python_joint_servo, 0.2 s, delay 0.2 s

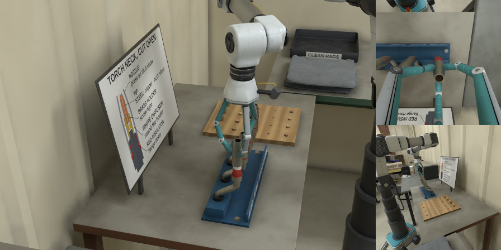R joints 95 23 -102 118 87 -80 65, 467 28 202, 2 -1 -100, 86 51 2, 20, tips 0 -15 198, 15 9 199, -14 9 199. Torso joints 448. Base. Camera 831 1052 869, -20 -86 -48, -97 24 -2
arm.servo_j([1.654, 0.401, -1.775, 2.062, 1.526, -1.398, 1.130])
arm.gripper.move(0.020)
arm.move_thumb(0.000, -0.015, 0.198)
arm.move_index(0.015, 0.009, 0.199)
arm.move_middle(-0.014, 0.009, 0.199)
torso.move(0.448)
base.move(0.000, 0.000, 0.000)

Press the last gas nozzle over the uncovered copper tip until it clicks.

arm.servo_j([1.645, 0.397, -1.801, 2.057, 1.504, -1.375, 1.133])
arm.gripper.move(0.051)
arm.move_thumb(0.000, 0.021, 0.182)
arm.move_index(-0.031, -0.018, 0.171)
arm.move_middle(0.032, -0.019, 0.170)
